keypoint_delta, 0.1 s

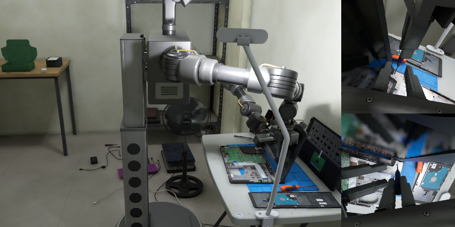R 477 668 1239, -3 100 -4, 49 -2 -87, 11. L 472 695 1274, 27 46 -85, -95 -1 -31, 27. Base. Camera 803, 0 36 93, 100 -1 0

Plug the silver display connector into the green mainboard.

R491495504510500478513499509 L500500500 B500500500
